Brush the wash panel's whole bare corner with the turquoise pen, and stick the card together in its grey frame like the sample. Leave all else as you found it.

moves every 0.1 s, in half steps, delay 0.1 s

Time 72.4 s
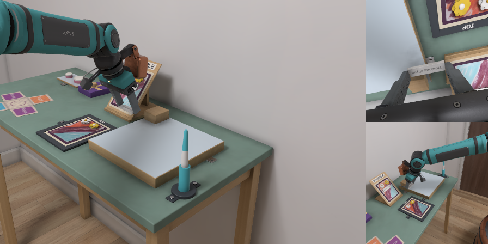C525 R458617516526593528426501568065

R377522493
R387528492
R403540495
R418548494
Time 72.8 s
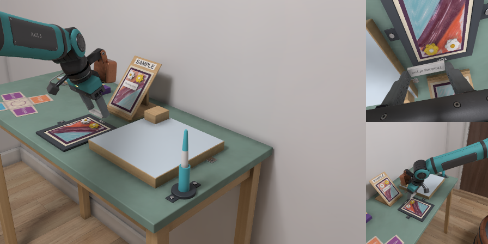C525 R437621515526593528427501568065

R446546495
R470538497
R490520498
hold
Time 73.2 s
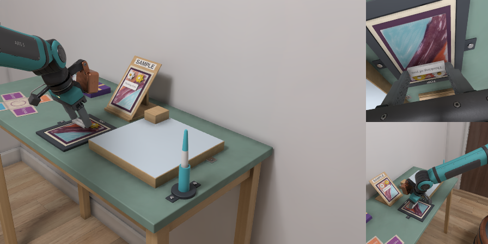C525 R428629515526593528426501568065

hold
hold
R500500497500502500500
R500504497
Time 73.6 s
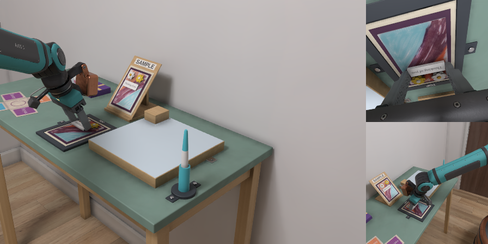C525 R427630515526593528426500568065

R499506496
R500506497
hold
hold
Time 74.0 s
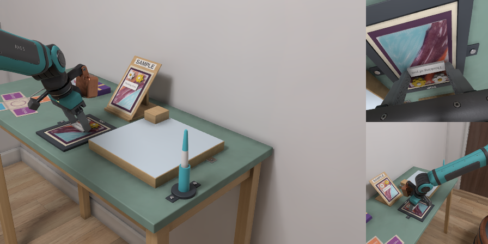C525 R427632515526593527427500568065

R499500499500500500508
hold
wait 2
R500494497
R500486497
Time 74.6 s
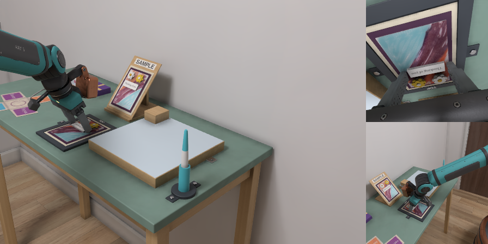C525 R427632515526593527427500568073

R500478497
R500478497
hold
hold
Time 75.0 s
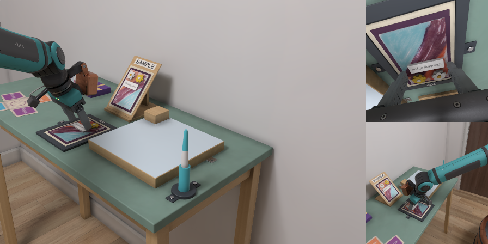C525 R427629515526593527427500568073

hold
R500498497501500499460
R500496497501500499460
R500496497500500500460
hold
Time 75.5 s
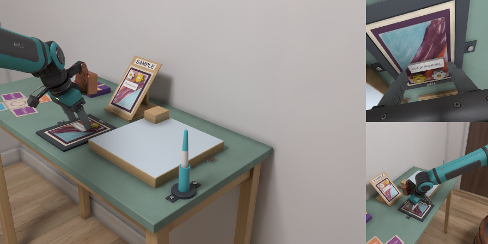C525 R427629515526592528427501568073

hold
hold
R499496499503500500460
R499498499503500500480
